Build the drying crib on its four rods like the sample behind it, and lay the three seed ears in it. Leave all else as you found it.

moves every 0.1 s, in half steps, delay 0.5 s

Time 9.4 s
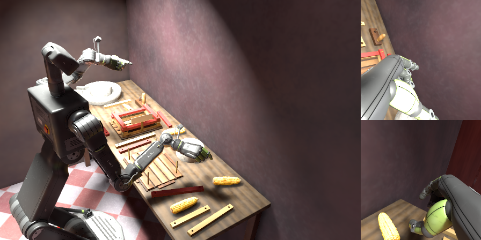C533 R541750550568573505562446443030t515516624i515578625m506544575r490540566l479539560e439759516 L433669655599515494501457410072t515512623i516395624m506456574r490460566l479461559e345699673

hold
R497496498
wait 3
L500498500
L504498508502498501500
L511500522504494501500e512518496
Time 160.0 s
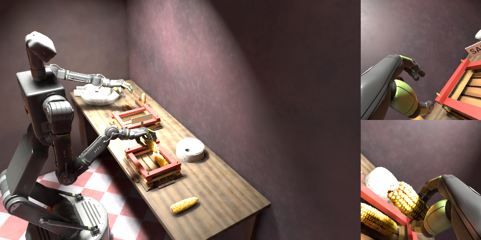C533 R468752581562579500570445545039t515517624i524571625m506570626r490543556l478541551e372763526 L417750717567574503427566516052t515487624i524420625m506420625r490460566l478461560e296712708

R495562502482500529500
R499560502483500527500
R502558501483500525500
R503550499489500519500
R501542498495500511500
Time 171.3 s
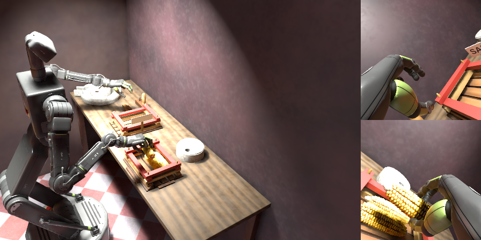C533 R463759577553583516573445542039t515519624i524573625m506572625r490542556l478542551e375754502 L417750717567574503427566516052t515487624i524420625m506420625r490460566l478461560e296713708

R502504496496500509500t500516497m501493498r499501499
R504512495488500521500
R507518495483500527500
R507522495481500531500
R506522496480500533500
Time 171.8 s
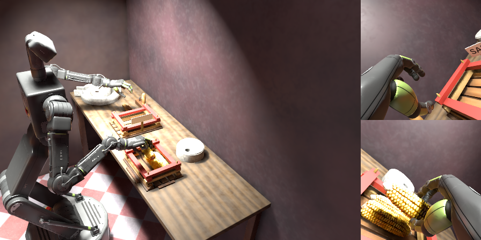C533 R463761577553583518570445545039t515519624i524573625m506572625r490542556l478542551e375751498 L417750717567574503427566516052t515487624i524420625m506420625r490460566l478461560e296712708

R504522500480500533500
R504522502480500533500
R504524502481498531500
R502526501485498522500
R500528500491500514500
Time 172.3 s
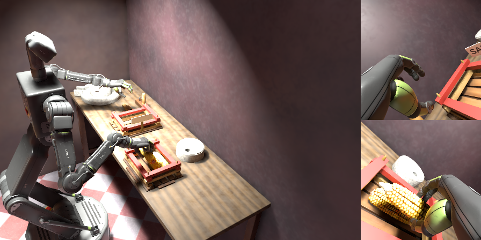C533 R463767576534594507580468551039t515519624i524573625m507572625r489543556l478542551e387748497 L417750717567574503427566516052t515487624i524420625m506420625r490460566l478461560e296712708

R498526499497500507500
R499524497
R498514499
hold
hold
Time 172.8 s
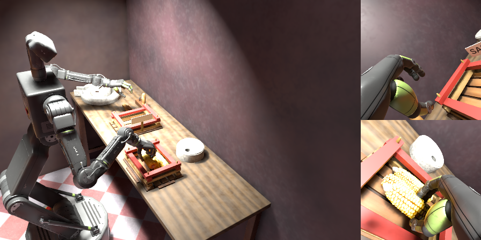C533 R464774576509599490584498555039t515519624i524573625m507572625r489543556l478542551e402746502 L417750717567574503427566516052t515487624i524420625m506420625r490460566l478461560e296712708

hold
Rt501508499i499496499m500496499
Rt499500500i500499500m500499500
Rt500498500i500502500m500502500
Rt500497500i500504500m500504500
hold
Rt500499500m500503500r500499502l500499502
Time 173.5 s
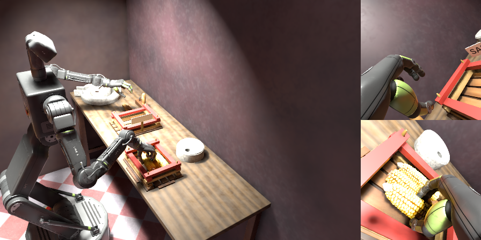C533 R464779576507599490584500555039t515519624i524573625m507572625r489543556l478542551e402747503 L417750717567574503427566516052t515487624i524420625m506420625r490460566l478461560e296712708

Rr500499503l500499503
hold
Rl500500503
Rr500500502l501500502
R499482497
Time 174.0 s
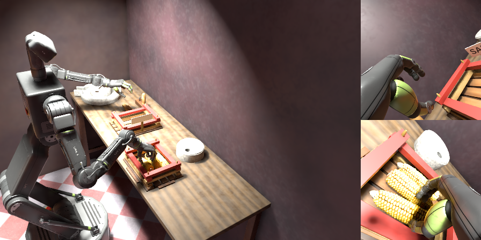C533 R464779576507599490584500555045t515516624i524576625m507576626r489543556l478542551e402747503 L417750717567574503427566516052t515487624i524420625m506420625r490460566l478461560e296712708

R499454497r500500502
R502440490508500497500r500499503l501499502
R509444477521496492500t500501500m499500500r500498503l501499503
R520452458530494488500r500498503l501499503
R535456437533492487500r500499503l500500502
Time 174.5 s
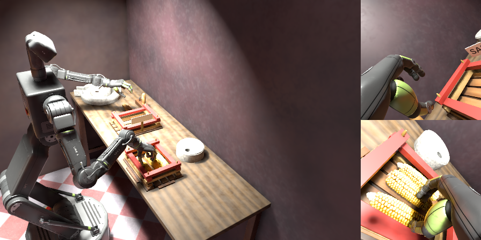C533 R464779576507599490584500555046t514516624i524577625m507577626r490542559l478541555e402747503 L417750717567574503427566516052t515487624i524420625m506420625r490460566l478461560e296712708

R545460420532492489500l500500501
R552466414527494491500l500500501
R556470411525496490500r500501501
R556474409528496489500e474470466
R556478407529494490500e480486482
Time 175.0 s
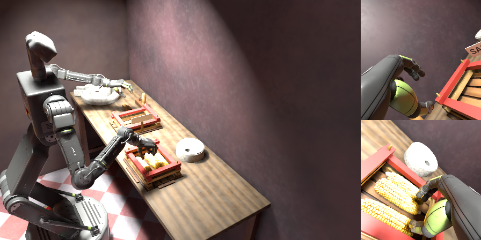C533 R466766572512599503582489556046t515516624i524577625m506577626r490540563l479539558e400742496 L417750717567574503427566516052t515487624i524420625m506420625r490460566l478461560e296712708

R556478407532494489500e492508503
R554478410532494489500e505526522
R550480419529494490500
R540482435523494489500
R530488450518496491500
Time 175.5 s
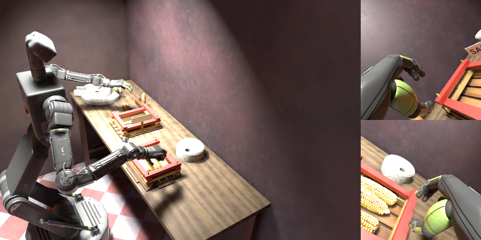C533 R481757550520593530577466554046t515516625i524577625m506577626r490540566l478539559e391731480 L417750717567574503427566516052t515487624i524420625m506420625r490460566l478461560e296713708

R517490468512498494500
R506494487
hold
hold
hold
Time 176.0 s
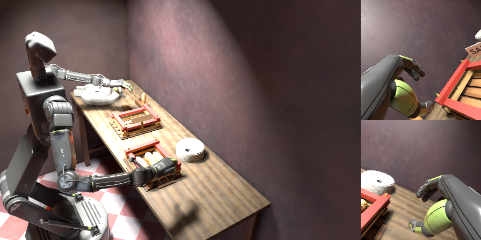C533 R495752528527579555569445546046t515516625i524577625m506577626r490540566l478539559e394736485 L417750717567574503427566516052t515487624i524420625m506420625r490460566l478461560e296712708

hold
hold
R496498500
hold
hold
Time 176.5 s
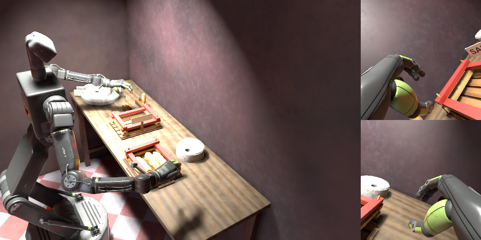C533 R498750524528575559568441544046t515516625i524577625m506577626r490540566l478539559e396737487 L417750717567574503427566516052t515487624i524420625m506420625r490460566l478461560e296713708

hold
hold
hold
hold
hold
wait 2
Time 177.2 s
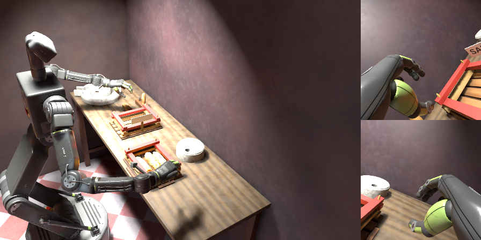C533 R498751524528576559568441544046t515516625i524577625m506577626r490540566l478539559e396737487 L417750717567574503427566516052t515487624i524420625m506420625r490460566l478461560e296713708

hold
hold
hold
hold
hold
